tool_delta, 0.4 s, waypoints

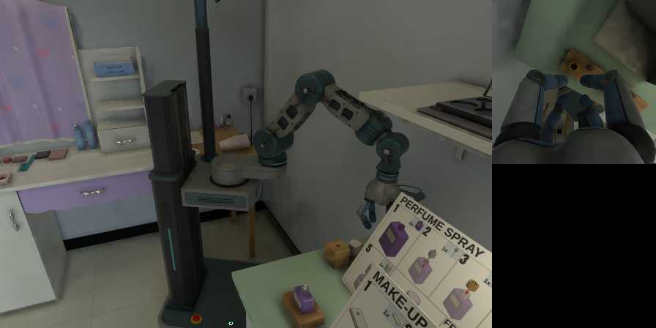R 405 642 856, 0 100 0, -99 0 -12, 37, tips 0 -28 157, 28 0 158, 0 28 158, -28 0 158. Base. Camera 731, 0 45 89, 100 1 0

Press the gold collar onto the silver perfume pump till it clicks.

R520481527501500500499t500500501i500500500m500499500r500500500 B500500500
